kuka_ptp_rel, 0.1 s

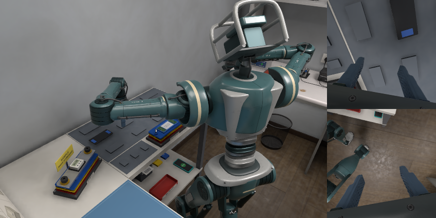R joints 118 61 -108 136 -76 85 18, 308 -210 188, 0 0 -100, 82 -57 0, 69. L joints 107 85 -114 111 -91 83 -62, 371 425 104, 0 -1 -100, 100 4 0, 66. Torso joints 422. Base. Camera -693 607 849, 79 -30 -54, -35 -94 2

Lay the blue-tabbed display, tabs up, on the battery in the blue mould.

L: PTP_REL {A1 -0.45, A2 0.24, A3 0.67, A4 -4.27, A5 0.65, A6 0.12, A7 1.03}
